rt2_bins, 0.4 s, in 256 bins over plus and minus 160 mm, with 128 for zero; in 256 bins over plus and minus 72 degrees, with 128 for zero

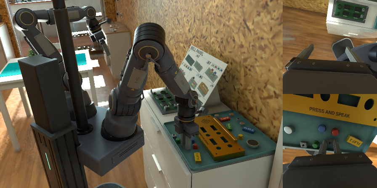R 190 -410 835, 0 0 -100, -37 -93 0, 21. L 335 211 1124, 27 -15 -95, -50 -86 0, 110. Base. Camera -556 -875 1493, 66 62 -43, 66 -75 -7

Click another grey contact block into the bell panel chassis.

0 128 128 135 128 128 129 255 128 128 128 128 128 128 0 128 128 128
